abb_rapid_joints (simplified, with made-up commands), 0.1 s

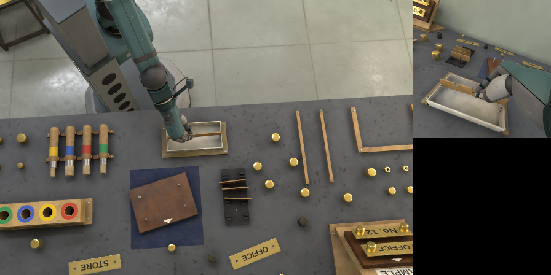R joints 103 6 125 5 37, -25 -511 58, 31 -29 -91, -67 -74 1, 0, tips 15 40 125, 17 53 126, 6 45 65. Torso joints 477. Base. Camera -203 -792 1207, 18 20 -96, 76 -64 1
MoveAbsJ [103.1,6.3,124.7,4.8,37.3], v10, fine, tool0;
g_MoveTo 0.0;
Set_thumb [15.3,40.0,124.6];
Set_index [16.8,53.3,125.7];
Set_middle [6.4,44.8,64.6];
Set_torso [477.2];
Set_base [0.0,0.0,0.0];

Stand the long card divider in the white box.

MoveAbsJ [103.0,6.2,125.8,3.3,39.1], v60, fine, tool0;
Set_thumb [16.1,47.3,122.4];
Set_index [17.9,45.5,123.0];
Set_middle [6.5,44.8,64.5];
